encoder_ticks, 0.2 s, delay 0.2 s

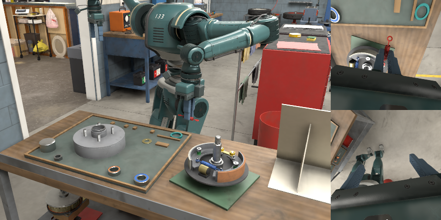R joints -4 123 21 131 -55 80 -135, 302 -286 1188, 0 0 -100, 0 -100 0, 110. L joints 71 111 -81 119 -89 77 -58, 263 503 1030, 3 0 -100, -92 -39 -3, 11. Torso joints 487. Base. Camera 810 1270 1444, -47 -79 -39, -86 51 0
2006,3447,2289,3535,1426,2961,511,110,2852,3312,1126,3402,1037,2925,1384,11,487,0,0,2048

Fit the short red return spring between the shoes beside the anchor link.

2006,3447,2289,3535,1426,2961,511,110,2846,3366,1146,3240,1094,2948,1128,0,487,0,0,2048
